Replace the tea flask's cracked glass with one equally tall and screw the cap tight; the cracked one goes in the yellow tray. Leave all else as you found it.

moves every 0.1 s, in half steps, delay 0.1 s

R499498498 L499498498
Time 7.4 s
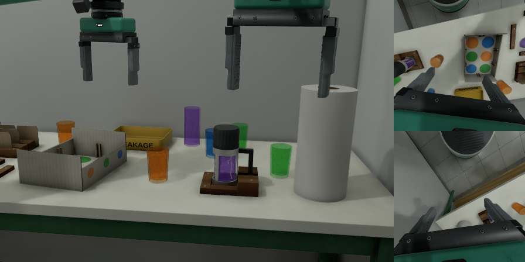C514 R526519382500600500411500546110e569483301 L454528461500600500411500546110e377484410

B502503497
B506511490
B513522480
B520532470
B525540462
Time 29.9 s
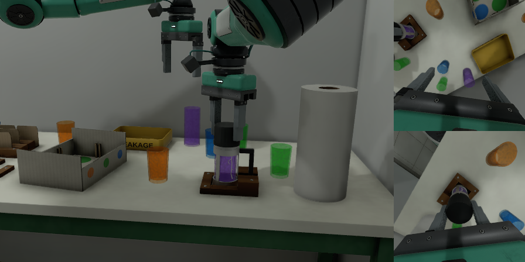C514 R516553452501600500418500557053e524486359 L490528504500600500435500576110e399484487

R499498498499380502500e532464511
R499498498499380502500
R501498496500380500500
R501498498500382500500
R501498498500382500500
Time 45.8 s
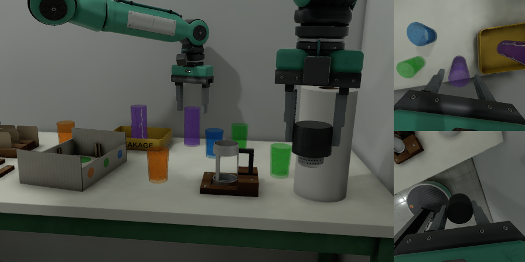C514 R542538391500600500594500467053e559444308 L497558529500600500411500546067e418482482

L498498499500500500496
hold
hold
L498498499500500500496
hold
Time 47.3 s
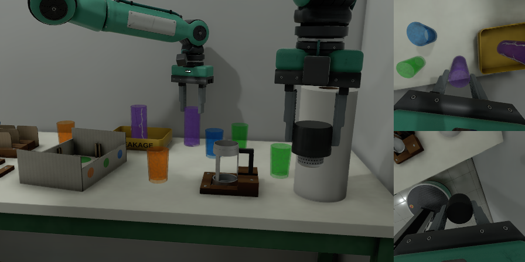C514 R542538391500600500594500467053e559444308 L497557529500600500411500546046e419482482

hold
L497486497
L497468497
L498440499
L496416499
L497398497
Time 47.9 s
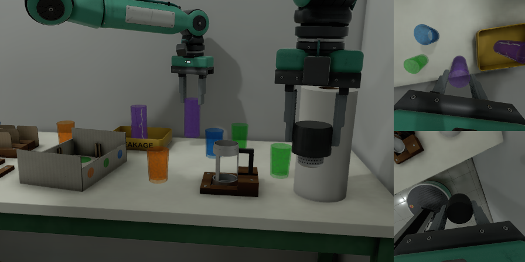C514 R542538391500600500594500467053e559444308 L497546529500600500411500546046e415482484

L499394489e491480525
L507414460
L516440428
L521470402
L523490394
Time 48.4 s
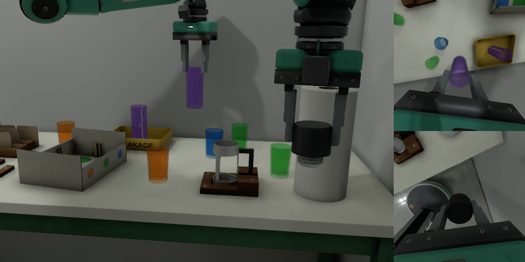C514 R542538391500600500594500467053e559444308 L500527516500600501411500546046e412483484

L524498390
L524498390
L524498390
L522500392
L522498392
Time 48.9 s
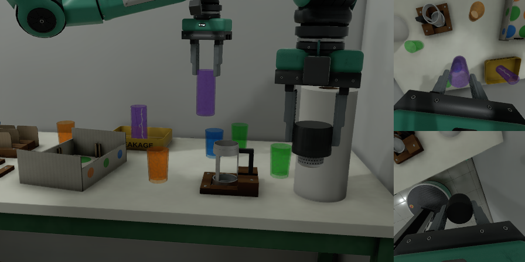C514 R542538391500600500594500467053e559444308 L507527487500600501411500546046e416490473

L522500390e528516458
L524498392e530514459
L523500394e531512455
L521502402
L518506414
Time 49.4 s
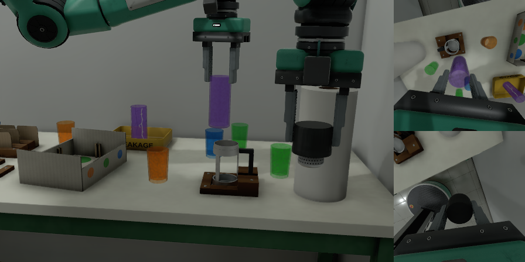C514 R543538391500600500594500467053e559444308 L514527458500600500411500546046e423495461

L510512443
L504518472
L498512491
hold
hold
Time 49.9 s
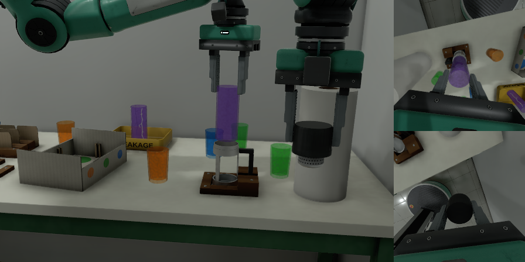C514 R542538391500600500594500467053e559444308 L516531450500600500411500546046e425496456

L498498499
hold
L498504501
L497510503
L495514503
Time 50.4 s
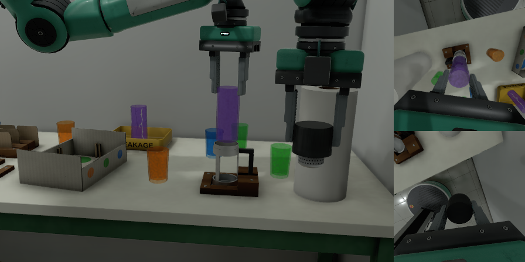C514 R542538391500600500594500467053e559444308 L516532450500600500411500546046e425496456

L496514501
L498524499
L498536499
L496546499
L496550499
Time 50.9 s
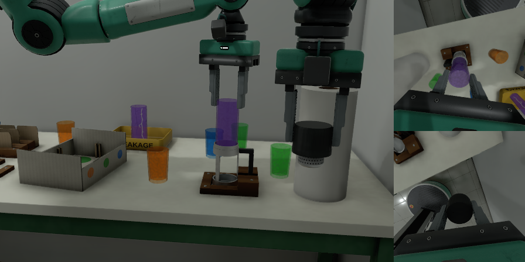C514 R542538391500600500594500467053e559444308 L516541450500600500411500546046e423498454

L498550499
L498550501
L498544501
L498538501
L498526499
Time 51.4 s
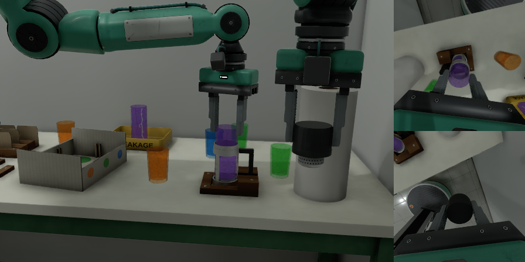C514 R542538391500600500594500467053e559444308 L516553450500600500411500546046e423499452

L496516499
hold
hold
L498500501500498500521
hold
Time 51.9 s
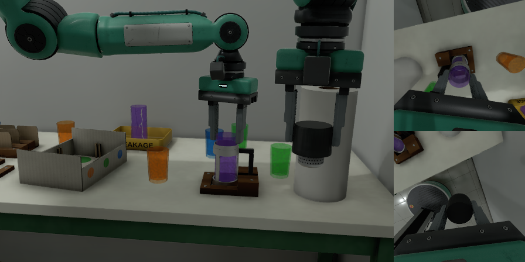C514 R542538391500600500594500467053e559444308 L516556450500600500411500546054e422499451

L498500499500500500500
hold
L498494499
L496484501
R496498501 L496470501
R493498510 L493446502e503492518
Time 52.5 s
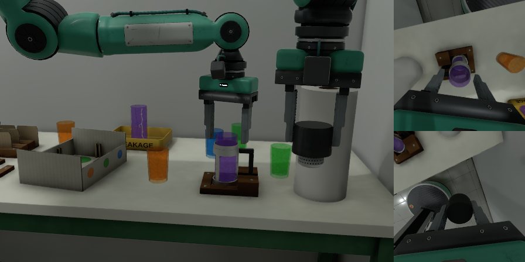C514 R542538391500600500594500467053e559444308 L516554450500600500411500546067e422499452

R487496523 L485426508
R479496546 L455440529
R469498566 L426466548
R461498582500500500500 L409488560
R458496592 L406496563
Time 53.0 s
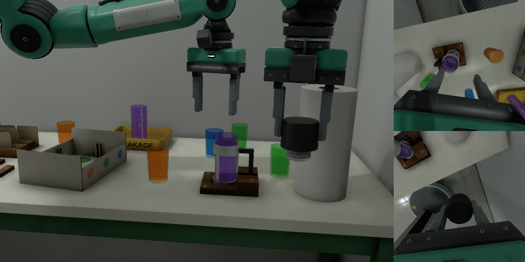C514 R538538402500600500594500467053e559448321 L505541457501600500411500546067e410500460

R457498594 L404500561
R457498594 L407500559e415496539
R458498592 L407498559e415490539
R460496593 L409498560
R459498595 L414500555
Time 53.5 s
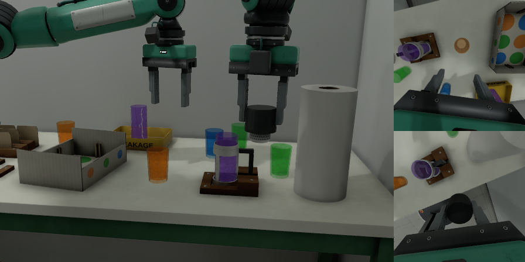C514 R526538427500600500594500467053e554453346 L480541474500600500411500546067e385499469

R458498592e466508594 L425500548
R462500583 L445498535
R470502571 L466498520
R479508544 L486498506
R490512522
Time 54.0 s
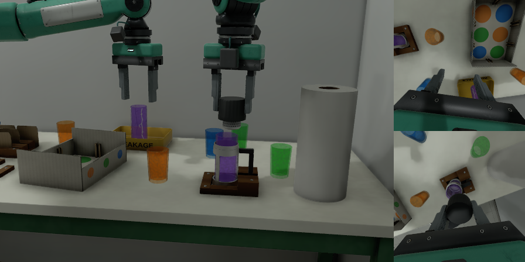C514 R517539450500600499594500467053e545455366 L465541484500600500411500546067e373497473

R496508505
hold
L499498498
hold
hold
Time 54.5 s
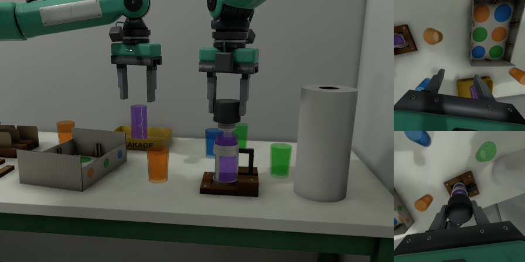C514 R516540452500600500594500467053e544456367 L465541484500600500411500546067e373497473

hold
R501498496 L501498496
R503498497 L502498494
R501498496
hold
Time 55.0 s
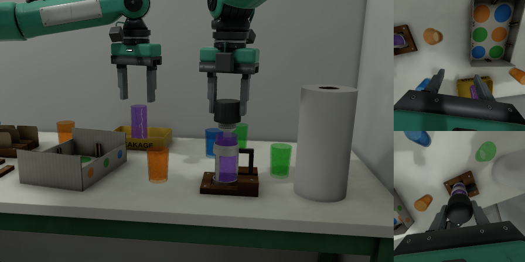C514 R516540452500600500594500467053e544456367 L465541483500600500411500546067e373497472

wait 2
R499504498 L501498498
R499512498
R499524498
R501530498
R501530498
